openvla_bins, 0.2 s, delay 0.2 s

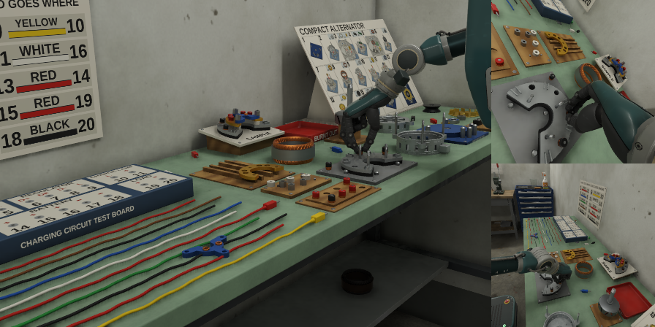R 266 -39 1360, 4 96 26, -98 -2 22, 5, tips 15 36 124, 24 54 126, 5 58 125, -10 43 56, -22 42 51. Base. Camera 368, -4 -96 -27

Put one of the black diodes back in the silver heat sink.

128 128 128 128 128 128 23 128 126 128 128 130 128 128 129 128 128 128 128 128 128 128 128 128 128
